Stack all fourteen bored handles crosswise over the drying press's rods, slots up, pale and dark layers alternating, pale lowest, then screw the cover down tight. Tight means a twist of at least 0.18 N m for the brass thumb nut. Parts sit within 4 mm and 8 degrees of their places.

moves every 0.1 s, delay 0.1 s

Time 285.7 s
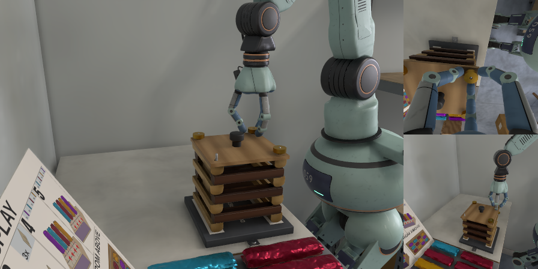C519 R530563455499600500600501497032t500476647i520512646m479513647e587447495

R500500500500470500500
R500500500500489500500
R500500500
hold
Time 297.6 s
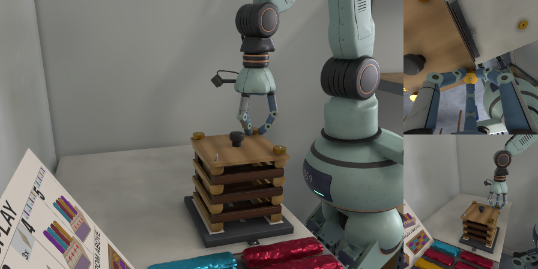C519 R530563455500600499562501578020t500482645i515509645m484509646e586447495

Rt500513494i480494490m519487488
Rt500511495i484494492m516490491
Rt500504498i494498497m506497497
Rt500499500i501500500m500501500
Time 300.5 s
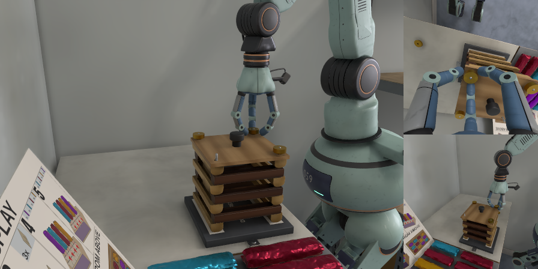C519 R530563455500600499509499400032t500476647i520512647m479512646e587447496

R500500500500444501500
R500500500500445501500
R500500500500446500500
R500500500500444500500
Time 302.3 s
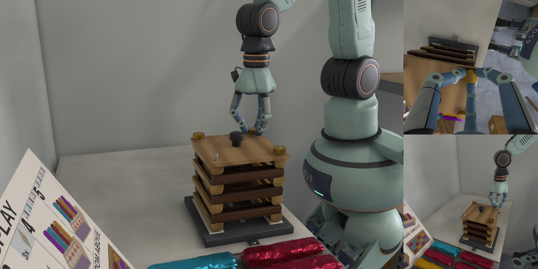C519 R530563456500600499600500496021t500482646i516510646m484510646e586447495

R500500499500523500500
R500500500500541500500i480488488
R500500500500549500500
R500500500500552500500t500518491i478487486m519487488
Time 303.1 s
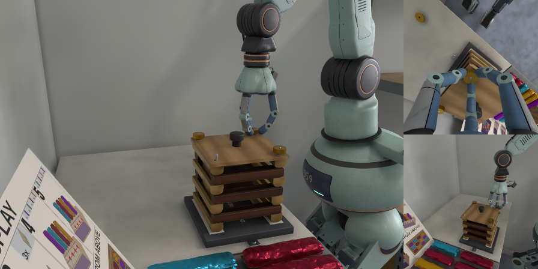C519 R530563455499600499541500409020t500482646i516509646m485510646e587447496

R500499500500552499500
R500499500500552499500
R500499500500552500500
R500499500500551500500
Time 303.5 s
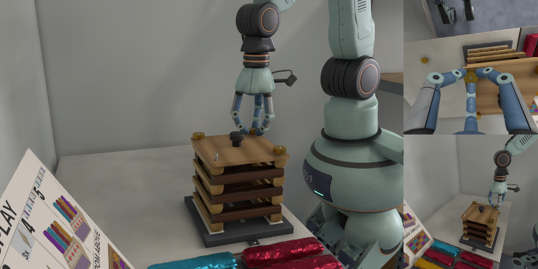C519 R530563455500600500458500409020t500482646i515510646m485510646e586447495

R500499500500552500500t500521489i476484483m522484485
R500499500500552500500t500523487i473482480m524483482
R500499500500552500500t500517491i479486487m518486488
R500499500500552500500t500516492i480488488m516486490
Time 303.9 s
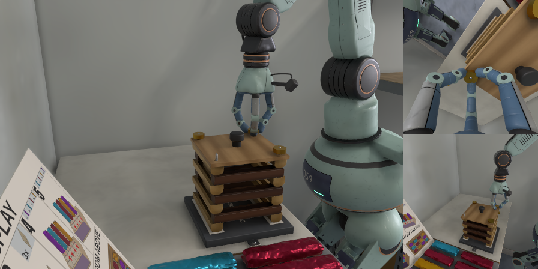C519 R530563455500600500406499466020t500482646i516509646m486510646e586447495

R501499500500552500500m515486490
R501499500500552500500
R500499500500552500500
R500499500500552500500t500519490i477487485m518484487
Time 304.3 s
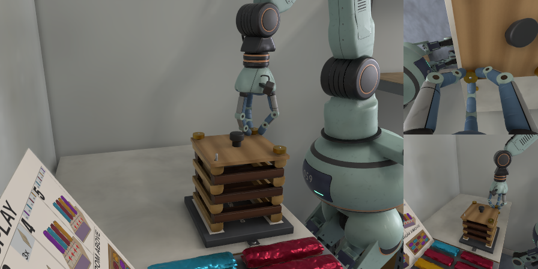C519 R530563455500600499409500541020t500482646i516509646m485510646e586447495

R501499500500551500500t500518491i478488487m516485489
R500499500500549500500t500517492i479489488m515485490
R500499499500530500500t500518491i477488487m516484489
R500499499500511500500t500520489i475487484m518482486
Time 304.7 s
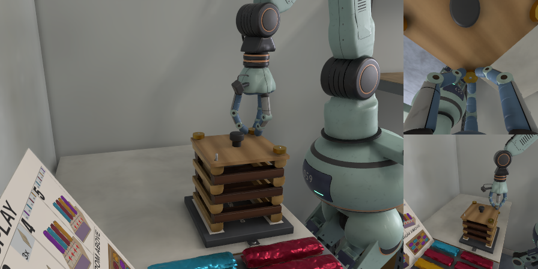C519 R530563456500600499458501591020t500482646i517508646m486511646e587447495

R500499500500502500500t500522488i472486482m521480484
Rt500523487i471485480m522479482
Ri471486480
Rm521479483
R500499499500513500500
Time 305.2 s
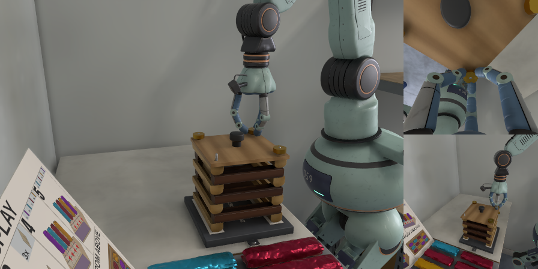C519 R530563456500600499462501592020t500482646i516508646m486511646e587447495

R500499499500535500500
R500499500500550500500
R500499500500555500500
R500499499500543500500t501523487m520478482
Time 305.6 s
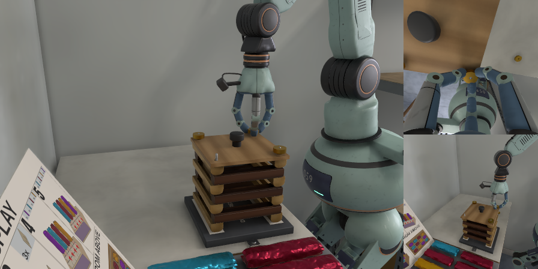C519 R530563456499600499515501599020t500482646i516508646m486511646e587447495

R500499499500522500500
hold
Rt501523487m520477483
hold
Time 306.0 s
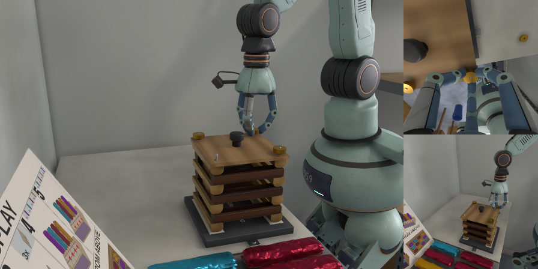C519 R530563455499600499543501590020t500482646i516508646m486511646e587447495

Rt500512494i484493492m512490493
Rt500501500i499500500m501500500
Rt500498500i502501500m498501500
Rt500496500i503502500m496501500
Rt500489499i508505499m490503499
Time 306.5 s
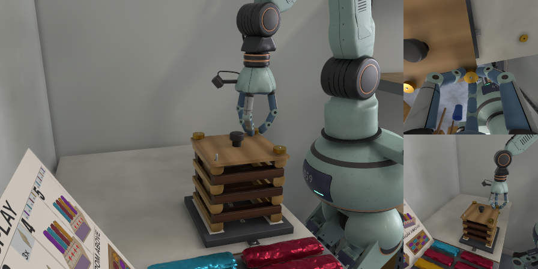C519 R530563455499600499543501590024t500480647i519510647m485513646e587447496

Rt500489500i509506500m489503500
Rt500493500i506505500m491502500
Rm496501501
hold
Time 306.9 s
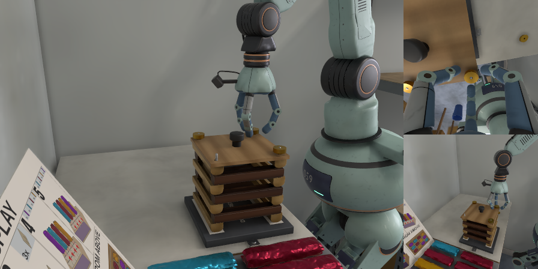C519 R530563455499600499543501590044t500470646i526515646m474515646e587447496

hold
R500493501500498500500
R500481501500496500500i500499500
R499476505500488500500
R496480512500476500500
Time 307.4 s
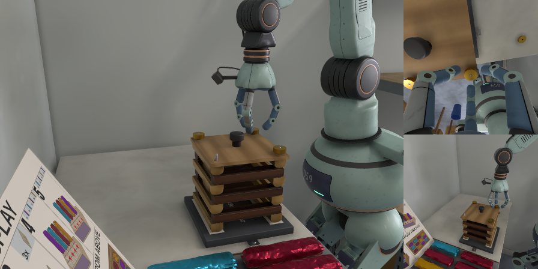C519 R530559455499600499540501592044t500470646i526515646m474515647e589447497

R493491519500467500500
R492505524500464500500
R492515525501465500500
R492518525501464500500
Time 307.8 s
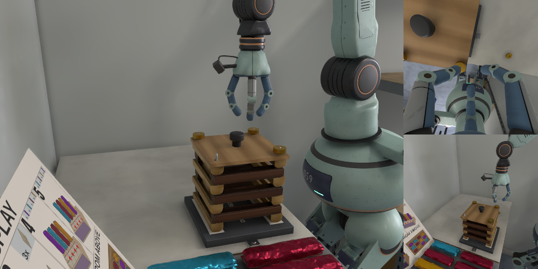C519 R528555463500600499497501600044t500470646i526515646m474516647e593446499

R493518525500464500500
R493518525500464500500
R493518525500464500500
R493518525500464500500
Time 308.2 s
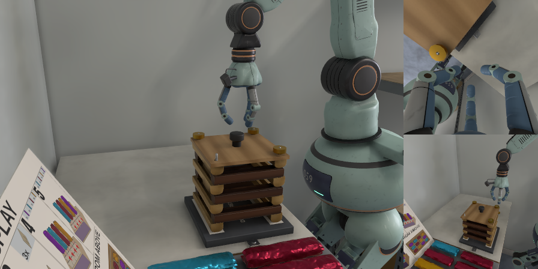C519 R524563474500600499447501585044t500470646i526515646m474516647e589447497

R492518525500464501500
R492518524500465501500
R493518524501464500500
R493518525501464500500
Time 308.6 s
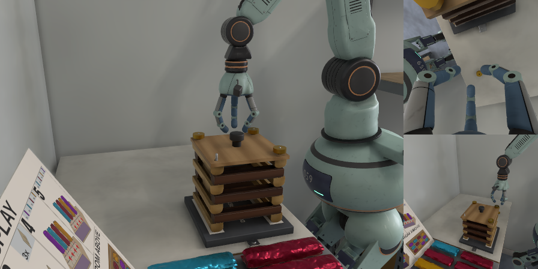C519 R521571485500600499411501546044t500470646i526515646m474516647e582448496

R493518525500464501500
R493518525500464501500
R493519523500464500500
R493522521500464500500
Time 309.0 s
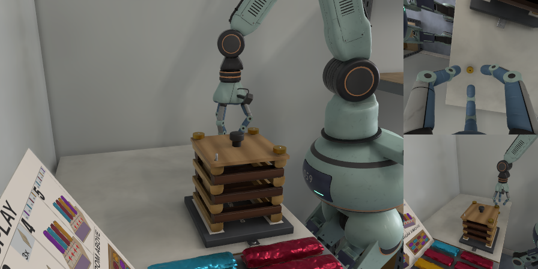C519 R517579496500600499400500494044t500470646i526515646m474516647e574451496

R494525518500464500500
R496527514501464500500
R498526509501470501500
R499524504500479501500
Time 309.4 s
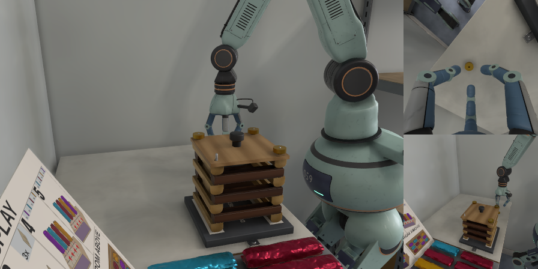C519 R514590503501600500418500443044t500470646i526515646m474516647e562455498

R500517501500488500500
R500508500
hold
hold
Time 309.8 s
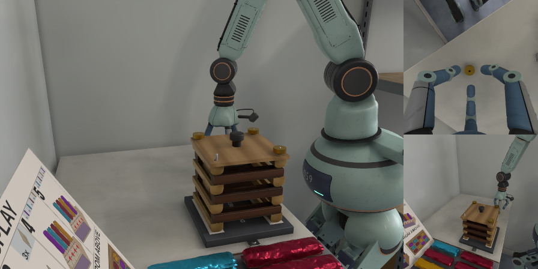C519 R514597505500600500431500427044t500470646i526515646m474516647e555459499

R498502502500492500500
R496505503500484500500
R495507503500482500500
R496507502500482500500
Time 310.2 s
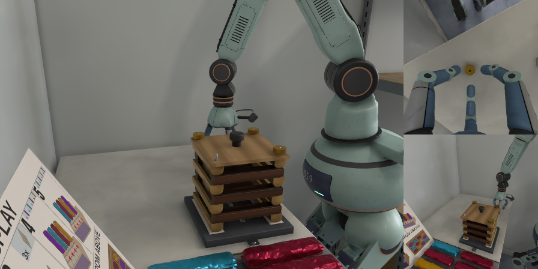C519 R514598505500600500437500422044t500470646i526515646m474516647e554460499

R497508502500482500500
R498509501500484500500
R499513501500489500500
R500516500
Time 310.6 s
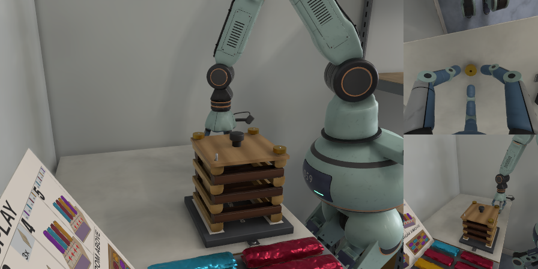C519 R512602506501600500463501407044t500470646i526515646m474516647e550462500

R500514500
R500509500
hold
hold
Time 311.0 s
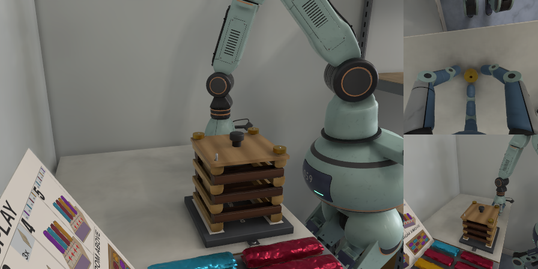C519 R512608506501600500466501406044t500470646i526515646m474516647e545465500

R500500500
hold
Rt500510501i493496501m508495500
Rt500511501m507496501
Rt500511500i493496501m507495501
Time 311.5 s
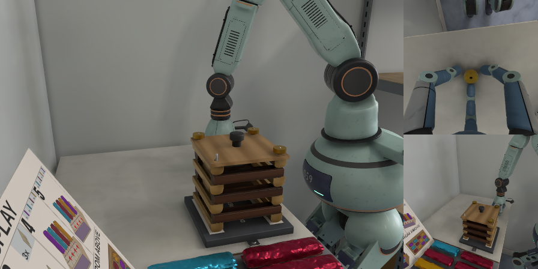C519 R512608506500600500466501406037t500474647i524513647m477514647e545466500

Ri492496499m507496499
Rm505497499
Rm505497499
Rt500503499i493497498m507495498
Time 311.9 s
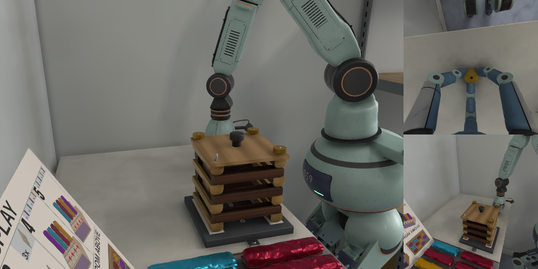C519 R512608506500600500466501406024t500481647i518510647m482511648e545466500

Rt500504499i490496497m510494497
Rt500506499i488495496m512493495
Rt500507498i487495495m514493494
Rt500508497i485495493m514494493
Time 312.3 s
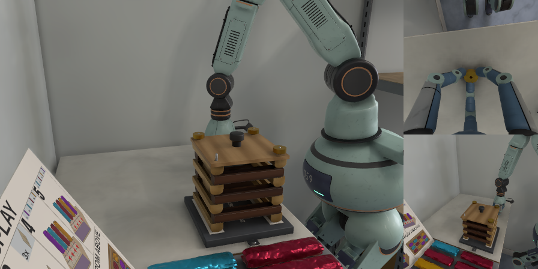C519 R512608506500600500466501406022t500482648i517509648m483509648e545466500

Rt500509496m514495494
hold
R500498500
R500486500
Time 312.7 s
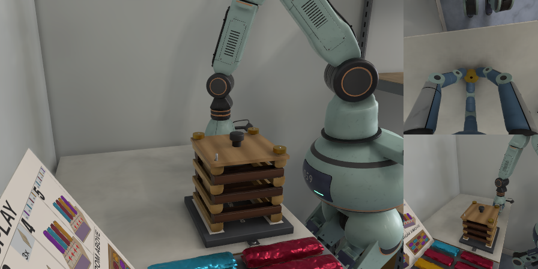C519 R512608506500600500466501406021t500482647i517510648m483509648e545466500

R500472499500499500500
R500458498500493500500
R500449496500485500500
R499448488499477500500
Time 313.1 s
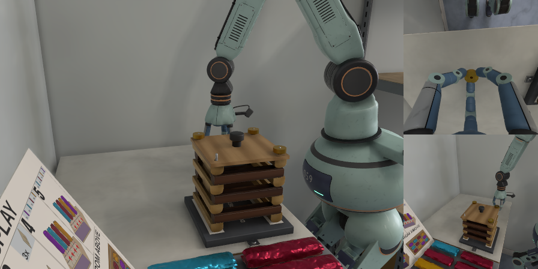C519 R512594505500600501473501404021t500483647i517510648m483509648e555459499

R498451479499470500500
R498458468500466499500
R498465460500466499500
R497471453499466500500
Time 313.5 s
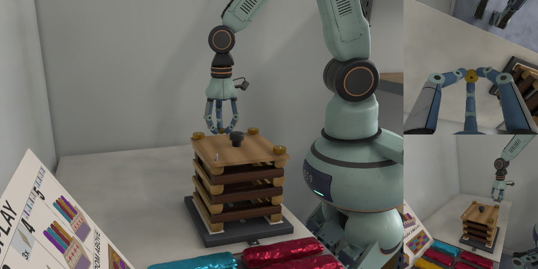C519 R512574495500600501519501402021t500483647i517510648m483509648e572451496

R497477451499467500500
R497481449499466499500
R497483448499466499500
R497483447499466500500
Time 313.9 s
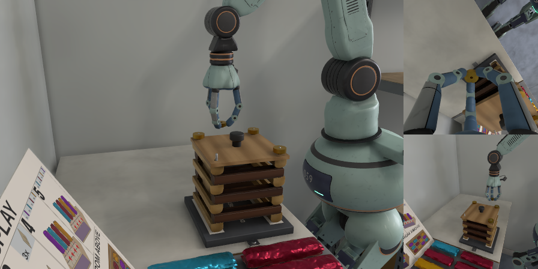C519 R511563473500600501564500423021t500483647i517510648m483509648e578449494

R497483447499466500500
R497483447499467499500
R496483447499467499500
R497484448499467500500
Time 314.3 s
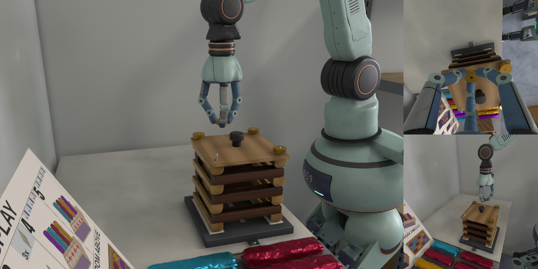C519 R510555450500600501594500465021t500483647i517510648m483509648e576451490

R497484447499467500500
R497484447499467499500
R497487447499466499500
R497500452499467500500
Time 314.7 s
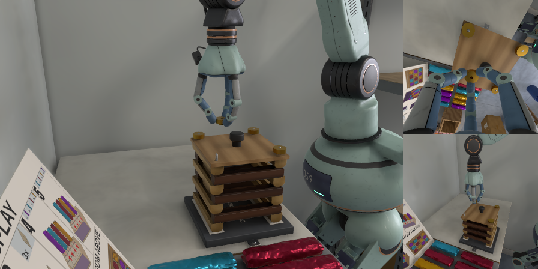C519 R510548427500600501599499514021t500483647i517510648m483509648e570454481

R498514457498469500500
R499522472499475500500
R499522488499483500500
R500513498499492500500
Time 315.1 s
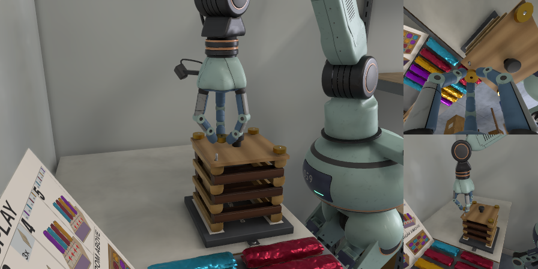C519 R509554411500600501584499554021t500483647i517510648m483509648e564459471

hold
hold
hold
R497502502499500500500
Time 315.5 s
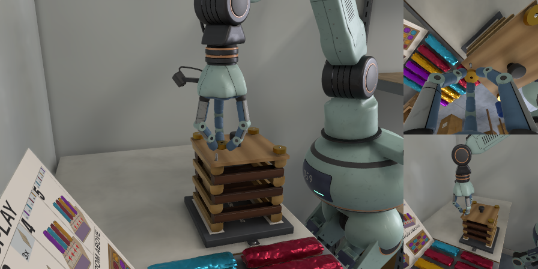C519 R509556411500600500582500557021t500483647i517510648m483509648e563460470

R495503503
R494503503
R495503502500500501500
R497503501
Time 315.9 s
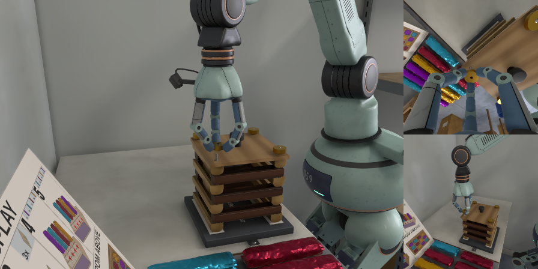C519 R507557412500600499582500557021t500483647i517510648m483509648e563461470

R499504500
R500505500
R501505500
R501506500
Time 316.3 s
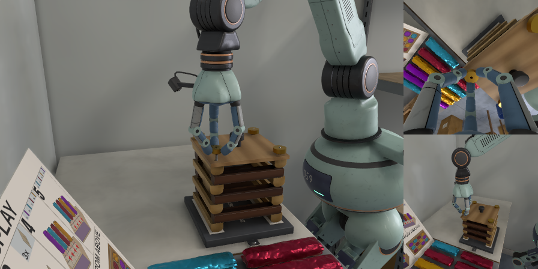C519 R507559412499600499582501557021t500483647i517510648m483509648e562461470

R500508500
R499507500
R500504500
hold
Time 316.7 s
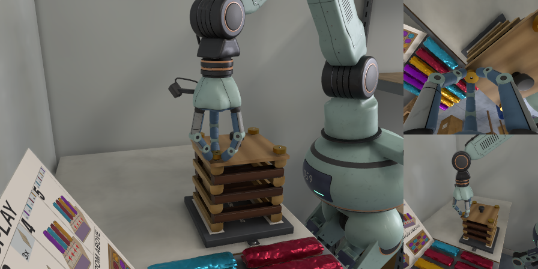C519 R507562412499600500582501557021t500483647i517510648m483510648e561462469

hold
R499502501500523500500
R499502501500546500500
R500502501500555500500
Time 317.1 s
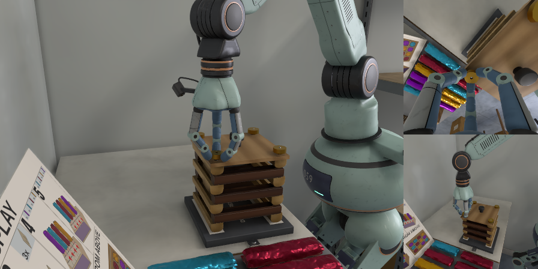C519 R507562412499600499593501537021t500483647i517510647m483510648e561462469

R500502501500556500500
R500502501500557500500
R500502501500556500500
R500502501500556499500
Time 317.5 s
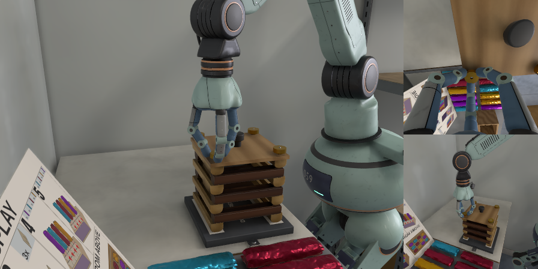C519 R507562413499600499590501456021t500483647i517510648m483510648e561462469

R500502501500555499500
R501502501500556500500
R501501500500556500500t500499500i497498499m502498498
R501502500500556500500i496497498m503497497
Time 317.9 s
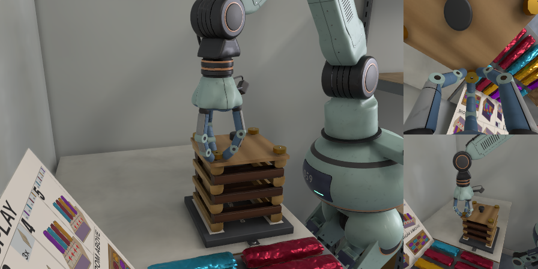C519 R507562413499600499528499404021t500483647i517510648m484510648e562461470

R501502500500556499500t500499499i494496496m503496496
R501501500500556499500t500501499i491495495m505495496
R500501500500557500500t500503498i488496495m507493496
R501500500500556500500t500506498i487496495m509493496
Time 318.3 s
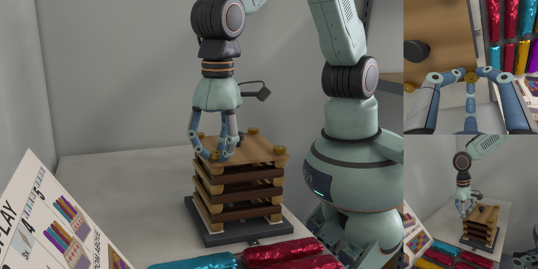C519 R507562413499600499448499414023t500480647i517508646m483509646e562461470

R501500501500556500500
R500500501500555500500
R500500500500556500500t500503500i497499500m504500500
R501500500500557499500t500504500i496499500m506500501
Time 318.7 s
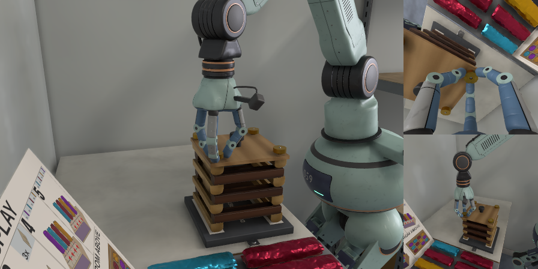C519 R507562412499600499402499481022t500481647i517509647m483509646e562461469

R500500500500557499500t500506499i494499499m508500500
R500501499500556500500t500507499i491498498m510497499
R499501499500555500500t500508497i488498496m510495496
R499501499500555500500t500508496i485497494m510493495
